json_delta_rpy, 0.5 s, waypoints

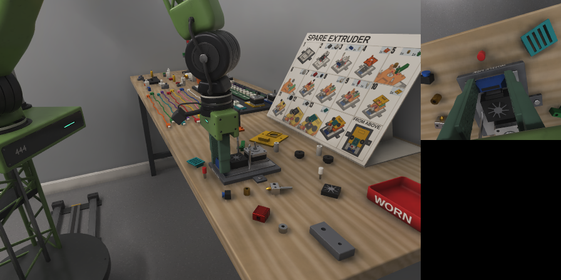R 740 -95 19, 0 0 -100, -51 86 0, 39. Base. Camera 846 -644 317, -21 90 -38, 98 20 -7

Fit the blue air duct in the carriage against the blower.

{"arm": {"position": {"x": 0.0, "y": 0.0, "z": 0.4}, "rotation": {"roll": -0.1, "pitch": 0.1, "yaw": 0.0}, "grip": 0.52}}
